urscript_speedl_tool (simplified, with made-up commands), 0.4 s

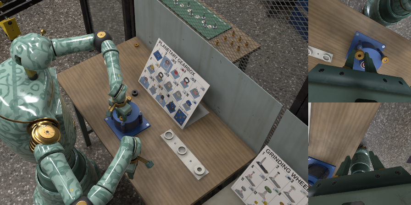R -94 1338 644, 0 100 1, -24 1 -97, 55. L -160 1350 931, 1 100 0, -73 1 68, 27. Base. Camera 1511, 0 80 60, 100 0 0

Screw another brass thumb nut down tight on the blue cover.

right: speedl(in_tool([0.000, 0.000, 0.000, 0.00, 0.00, 0.00]), a=5)
right: rq_move(127)
left: speedl(in_tool([0.002, 0.001, 0.024, -0.04, 0.01, 0.00]), a=5)
left: rq_move(223)
set_base([0.000, 0.000, 0.000])
